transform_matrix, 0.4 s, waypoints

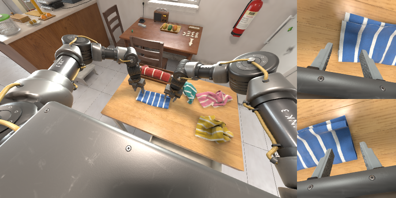R 539 28 903, 0 8 -100, 0 -100 -8, 55. L 523 268 904, 0 -9 -100, 0 -100 9, 57. Base. Camera 115 26 1519, 50 20 -84, 37 -93 0
right matrix: 1.000 0.002 -0.001 0.539 0.002 -0.997 0.080 0.028 0.000 -0.080 -0.997 0.903; gripper: 0.055
left matrix: 1.000 -0.002 -0.005 0.523 -0.002 -0.996 -0.086 0.268 -0.005 0.086 -0.996 0.904; gripper: 0.057
base: 0.000 0.000 0.000

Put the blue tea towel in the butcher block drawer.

right matrix: 0.998 0.063 -0.003 0.538 0.063 -0.997 0.041 0.041 0.000 -0.041 -0.999 0.863
left matrix: 0.998 0.062 0.002 0.524 0.062 -0.997 -0.047 0.259 -0.001 0.047 -0.999 0.863
